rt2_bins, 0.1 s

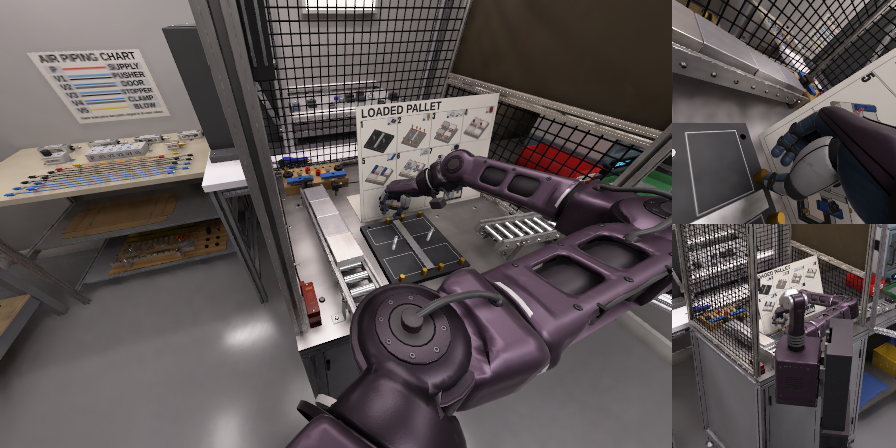R 194 -549 60, 15 -1 -99, 99 -5 15, 16, tips 13 23 105, 20 52 105, 5 51 105, -8 36 48, -18 35 43. Base. Head -60 43. Camera 90 -76 448, 36 -63 -68, -87 -50 0

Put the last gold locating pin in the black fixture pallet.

0 139 133 137 127 129 131 207 128 128 128 128 128 128 128 128 128 128 128 129 128 128 128 128 128 128 128 128
